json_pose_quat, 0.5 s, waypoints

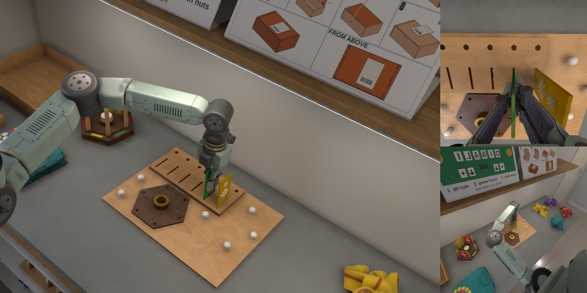R 743 -258 76, 0 0 -100, -2 -100 0, 3. Base. Camera -28 -775 1025, 63 41 -66, 61 -79 9
{"arm": {"position": [0.743, -0.258, 0.076], "rotation": [0.001, -1.000, 0.011, 0.000], "gripper": 0.003}, "base": [0.000, 0.000, 0.000]}

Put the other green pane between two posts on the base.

{"arm": {"position": [0.743, -0.242, 0.140], "rotation": [0.001, -1.000, 0.016, 0.000], "gripper": 0.000}}
